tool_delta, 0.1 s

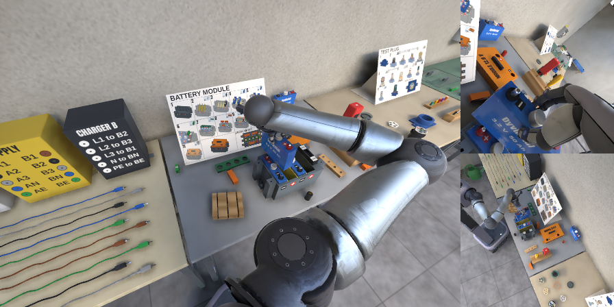R 155 408 424, 8 99 11, 86 -12 50, 30, tips 13 18 104, 20 60 105, 5 60 106, -8 36 47. Base. Head -48 49. Camera 642, 0 75 66, 100 0 0

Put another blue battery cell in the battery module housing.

R473517518498501514485t504534486i498483495m499483493r500500500 B500500500 E501500
